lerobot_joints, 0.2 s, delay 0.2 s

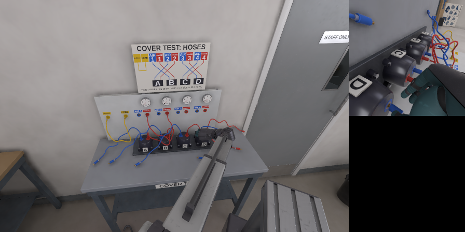R joints 94 81 166 62 -72 -169, 169 -726 967, 41 -77 -50, 83 54 -15, 25, tips 21 27 122, 21 68 123, 4 66 117, -12 62 111, -21 46 94. Torso joints 699. Base. Head -64 35. Camera -10 89 1696, 35 -74 -58, -90 -43 0
{"j1.pos": 94.2, "j2.pos": 81.0, "j3.pos": 166.0, "j4.pos": 62.1, "j5.pos": -72.4, "j6.pos": -168.7, "grip.pos": 27, "thumb_x.pos": 21.2, "thumb_y.pos": 26.7, "thumb_z.pos": 122.3, "index_x.pos": 21.0, "index_y.pos": 68.3, "index_z.pos": 123.5, "middle_x.pos": 4.3, "middle_y.pos": 66.1, "middle_z.pos": 117.2, "ring_x.pos": -11.7, "ring_y.pos": 61.7, "ring_z.pos": 110.9, "little_x.pos": -21.4, "little_y.pos": 45.5, "little_z.pos": 93.8, "t1.pos": 698.8, "forward.pos": 0.0, "left.pos": 0.0, "turn_left.pos": 0.0, "pan.pos": -64.3, "tilt.pos": 35.2}

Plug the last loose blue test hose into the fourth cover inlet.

{"j1.pos": 94.1, "j2.pos": 81.3, "j3.pos": 170.2, "j4.pos": 61.3, "j5.pos": -73.2, "j6.pos": -167.3, "grip.pos": 31, "thumb_x.pos": 21.1, "thumb_y.pos": 26.1, "thumb_z.pos": 122.6, "index_x.pos": 21.0, "index_y.pos": 68.4, "index_z.pos": 123.9, "middle_x.pos": 4.3, "middle_y.pos": 73.5, "middle_z.pos": 122.2, "ring_x.pos": -12.4, "ring_y.pos": 71.2, "ring_z.pos": 118.1, "little_x.pos": -22.4, "little_y.pos": 52.6, "little_z.pos": 101.0, "t1.pos": 698.8, "forward.pos": 0.0, "left.pos": 0.0, "turn_left.pos": 0.0, "pan.pos": -64.3, "tilt.pos": 35.2}
